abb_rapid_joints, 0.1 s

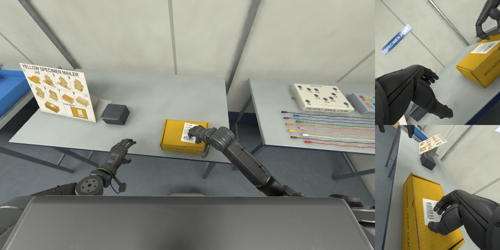R joints 6 25 -38 120 21 -63 3, 405 -30 898, 10 9 -99, 72 68 13, 25, tips 13 21 104, 18 58 105, 4 58 105, -11 59 102, -23 60 92. L joints -46 74 -18 137 122 42 -73, 327 252 930, 49 -10 -87, -85 18 -50, 70, tips 12 2 105, 18 -81 106, 3 -81 105, -10 -82 102, -24 -82 89. Torso joints 820. Base. Head 0 57. Camera 121 2 1476, 54 0 -84, 0 -100 0
T_ROB_R: MoveAbsJ [6.1,24.6,-38.3,120.1,21.4,-63.3,3.5], vmax, fine, tool0;
T_ROB_R: g_MoveTo 24.8;
T_ROB_R: Set_thumb [12.7,20.6,104.2];
T_ROB_R: Set_index [17.7,57.6,105.1];
T_ROB_R: Set_middle [3.6,58.2,104.9];
T_ROB_R: Set_ring [-10.6,58.8,102.4];
T_ROB_R: Set_little [-23.3,60.4,92.0];
T_ROB_L: MoveAbsJ [-45.8,73.8,-17.8,136.6,122.4,42.2,-73.2], vmax, fine, tool0;
T_ROB_L: g_MoveTo 70.3;
T_ROB_L: Set_thumb [12.5,2.1,104.7];
T_ROB_L: Set_index [17.7,-80.8,105.6];
T_ROB_L: Set_middle [3.3,-80.7,105.3];
T_ROB_L: Set_ring [-10.1,-81.5,102.4];
T_ROB_L: Set_little [-23.6,-81.7,89.1];
Set_torso [819.9];
Set_base [0.0,0.0,0.0];
Set_head [0.3,57.5];

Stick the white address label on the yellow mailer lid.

T_ROB_R: MoveAbsJ [16.0,21.7,-41.5,108.8,29.6,-66.7,-3.3], vmax, fine, tool0;
T_ROB_R: Set_thumb [13.0,20.5,103.8];
T_ROB_R: Set_index [17.7,57.8,105.1];
T_ROB_R: Set_middle [3.6,58.4,104.9];
T_ROB_R: Set_ring [-10.6,59.1,101.6];
T_ROB_R: Set_little [-23.4,60.8,92.0];
T_ROB_L: MoveAbsJ [-45.9,73.8,-17.7,136.5,122.3,42.2,-73.1], vmax, fine, tool0;
T_ROB_L: Set_index [17.7,-80.6,105.5];
T_ROB_L: Set_ring [-10.0,-81.7,102.4];
T_ROB_L: Set_little [-22.8,-81.6,89.1];
